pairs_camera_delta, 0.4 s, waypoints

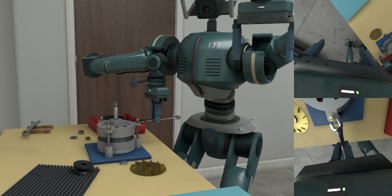R 32 77 1180, -1 99 16, -39 -15 91, 13. L 266 -98 743, -1 99 17, -78 -11 61, 110. Base. Camera 381, 1 -99 -17

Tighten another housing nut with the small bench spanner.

R: position x=-1 y=-31 z=-7 rotation rx=+0.0 ry=-15.2 rz=-2.6 grip=-13 | base forward=+0 left=+0 turn_left=+0.0
